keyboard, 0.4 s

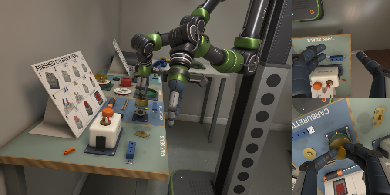R 12 307 887, -1 100 -8, -31 -8 -95, 16, tips 0 -17 144, 12 16 146, -12 17 146. L 102 250 550, 0 100 0, -22 0 -97, 68, tips 0 43 145, 12 -42 147, -12 -42 147. Base. Camera 426, 3 34 94, 100 -9 0

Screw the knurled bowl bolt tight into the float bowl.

R> a2 s1 q48 x4 thumb 0 2 -1
